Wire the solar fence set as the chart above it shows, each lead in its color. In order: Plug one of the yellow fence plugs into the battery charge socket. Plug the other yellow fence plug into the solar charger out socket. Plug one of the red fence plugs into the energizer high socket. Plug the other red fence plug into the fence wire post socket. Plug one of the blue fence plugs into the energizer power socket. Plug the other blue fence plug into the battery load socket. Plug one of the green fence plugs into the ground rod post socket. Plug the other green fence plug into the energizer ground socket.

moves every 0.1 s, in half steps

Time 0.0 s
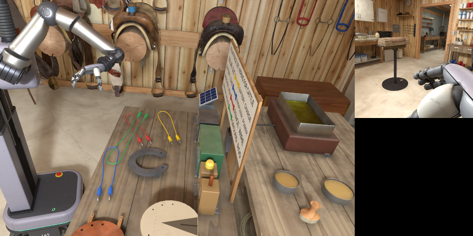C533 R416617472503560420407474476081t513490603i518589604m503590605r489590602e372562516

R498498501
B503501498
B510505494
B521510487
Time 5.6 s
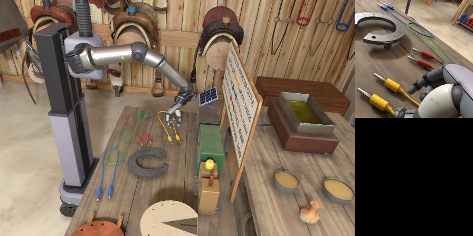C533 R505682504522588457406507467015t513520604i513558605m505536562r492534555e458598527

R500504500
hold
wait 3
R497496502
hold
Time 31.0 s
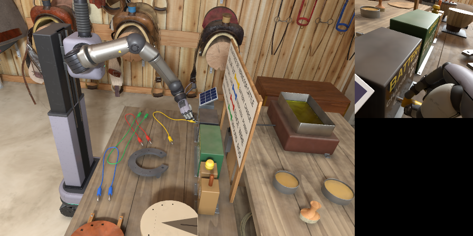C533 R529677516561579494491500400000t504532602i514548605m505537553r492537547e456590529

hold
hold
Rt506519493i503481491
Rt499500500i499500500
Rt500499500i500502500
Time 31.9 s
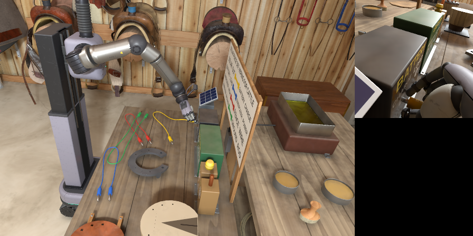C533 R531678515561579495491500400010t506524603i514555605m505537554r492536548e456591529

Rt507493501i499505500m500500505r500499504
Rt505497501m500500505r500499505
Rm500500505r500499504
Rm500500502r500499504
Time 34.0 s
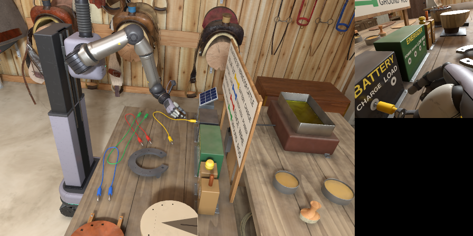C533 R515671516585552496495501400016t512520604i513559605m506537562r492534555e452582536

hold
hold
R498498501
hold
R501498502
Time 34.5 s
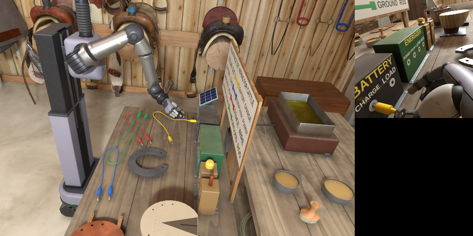C533 R514671516586550496495500400016t512520604i513559605m506537562r492534555e452582537

R508502501499502498500
R519508499
R530512498
R538518498
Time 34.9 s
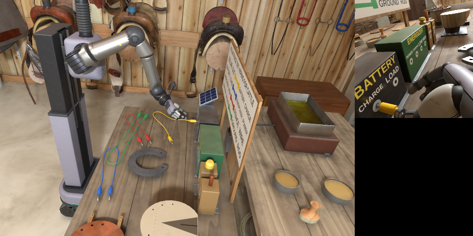C533 R518672516587550495494500400016t512520604i513559605m506537562r492534555e453584537

R543522499
R540524499
R533524499
R523520498
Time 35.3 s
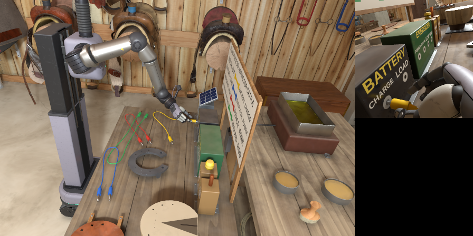C533 R525677515587550495494500400016t512520604i513559605m506537562r492534555e456590536

R514516500
R508510501
hold
Rr500500501
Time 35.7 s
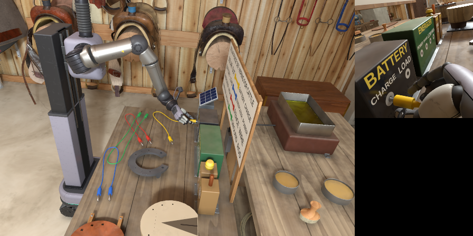C533 R526679515587550495494500400016t512520604i513559605m506537562r492534555e457593536

R498500501
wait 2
Rt501504500i500497500
R501500502
Rt500504500i500496500
Rt500504500i500497500
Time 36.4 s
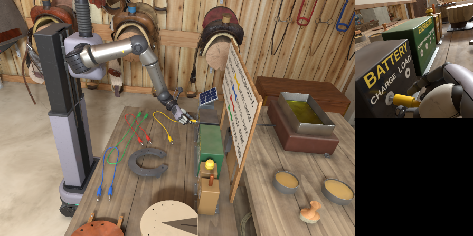C533 R526679515587550495494500400011t513523604i513556605m506537562r492534555e457594536

Ri500497500
Rt500503500i500496500
Rt500499500
Ri500496500
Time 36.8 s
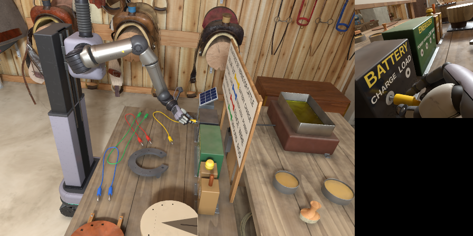C533 R526679515587550495494500400007t513525604i513552605m506537562r492534555e457594536

Ri501496500
Ri501496500
Rt500504499i500497499
Rt501511498i501492497m500500498r500500498
Rt501516495i502486494m500500497
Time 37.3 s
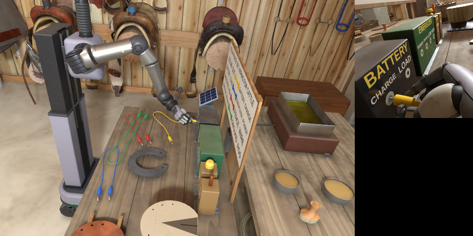C533 R526679515587550495494500400005t513525604i513549605m506537562r492534555e457594536

Rt502516495r500500497
Rm500500497
Rr500500498
Rm500500497r500500498
Rr500500498
hold
Rm500500498r500500498
hold
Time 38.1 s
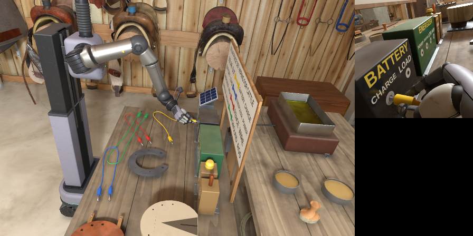C533 R526679515587550495494500400004t513526604i513548605m506537556r492534550e457594536

hold
Rm500500498r500501498
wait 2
R501500502t502519493i503482492m500501499r500501499
R505500504t504531485i506471484m500501500r500501500
R512500504t506538478i507465476
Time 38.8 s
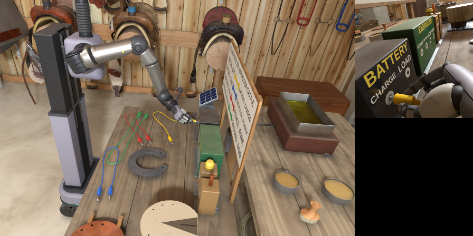C533 R526679515587550495494500400003t513527604i517548605m506538553r492535547e457594536

R521498505i505465475
R527500503t507538478i507465475
R533500501i508464475m500500499
R537502501t508538478r500501499
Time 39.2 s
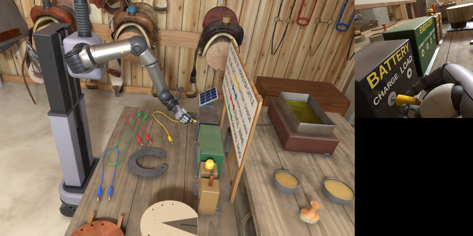C533 R527679515586550494493500400002t509528603i513548605m506538553r492536547e457595536

R543502502
R540504501
hold
R516504501
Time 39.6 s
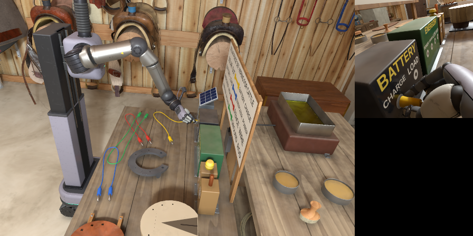C533 R531678515587550494493500400001t505529603i514547604m506538552r492537546e458596535

R506504501
R506504501
R506504501
hold
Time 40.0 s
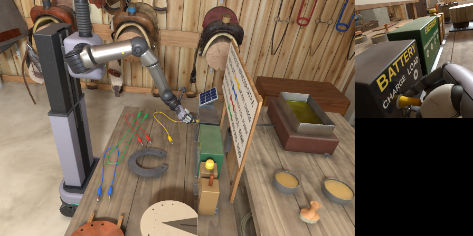C533 R531678515587549494493500400002t505528603i514547604m506538552r492537546e457595535

hold
R501500502
R498498501t511530487i505473485m500500502r500499502
R498498501t508510497i501492496m499499506r500499504
R497498502t508496501i499508501r500498507
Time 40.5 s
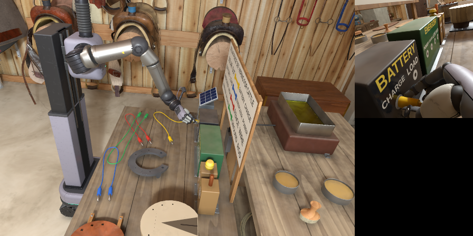C533 R530678515587550495494500400003t506527603i514548604m505537556r492536549e457595535

R490500502t507494501i498510501m500499507r500499506
R484502501t507494501i498510501r500499506
R484502501i499505500r500499505
Rt501499500i500501500m500500502r500499504
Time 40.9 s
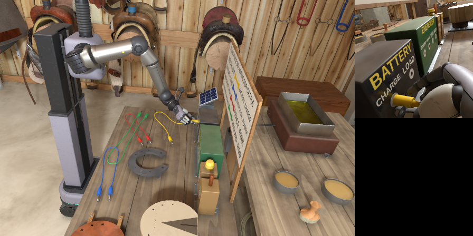C533 R528679515587550495494500400014t514521604i512558605m506536562r492534556e457594535

Rt499501500
Rt499501500i500499500r499500501
hold
hold
Rr500500499
R498500501
hold
R500500500r500501499
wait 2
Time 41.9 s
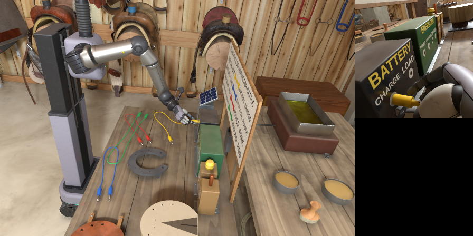C533 R528679515587550495494500400012t513522604i513557605m506536563r491534556e457594535

Rr501500500
hold
Rt500505500i500495500
R498498504
Rt500505500i501495500
Rt500499500i501495500
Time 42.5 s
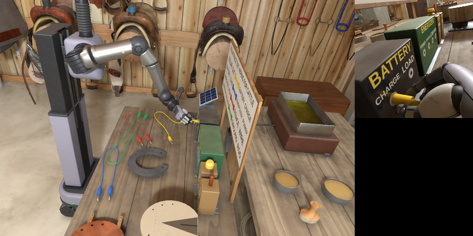C533 R528679515587550495494500400006t513525605i513552605m506536563r492534556e457594535

Ri501495500
Rt500501500i500499500
Rt500508498i500494498m500500499r499500499
Rt501514496i502489496m500500497r499500497
Rt501516495i502486495
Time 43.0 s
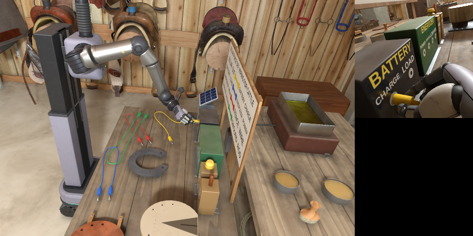C533 R528679515587550495494500400004t513527604i513550605m506537562r491534555e457594535

Rm500500497
Rm500500497r500500498
Rr500500498
Rt501515495m500500497r500500498
Rr500500498
hold
Rm500500498r500501498
hold
